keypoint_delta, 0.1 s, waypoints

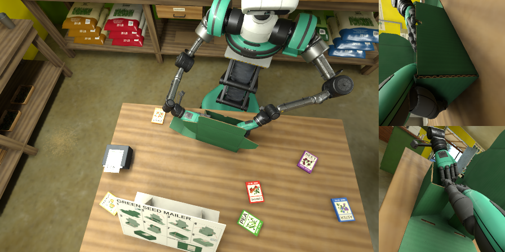R 34 983 449, 47 88 -10, 77 -46 -43, 26, tips 50 106 74, 26 141 100, 4 153 102, -17 145 97, -41 124 83. L 234 972 345, -19 76 -62, 98 7 -20, 4, tips 9 -35 124, 21 -52 124, 4 -55 124, -12 -58 121, -28 -60 109. Base. Camera 1778, -4 91 41, 100 4 0

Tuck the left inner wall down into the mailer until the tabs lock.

R501511497501499504494505506t500500501i500503496m500499500r500499501l501495506 L500524500493496496502496494t508477493i500505498m501502499r500501500l500500500 B500500500
